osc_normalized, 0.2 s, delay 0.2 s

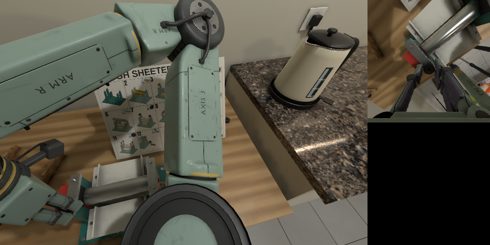R 288 250 983, 1 0 -100, -42 -91 0, 27. Base. Head 2 52. Camera 231 2 1340, 62 2 -79, 3 -100 0

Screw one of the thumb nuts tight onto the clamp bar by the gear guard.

[0.000, 0.000, -0.004, 0.002, 0.001, 0.659, 0.36, 0.000, 0.000, 0.000, 0.000, 0.000]
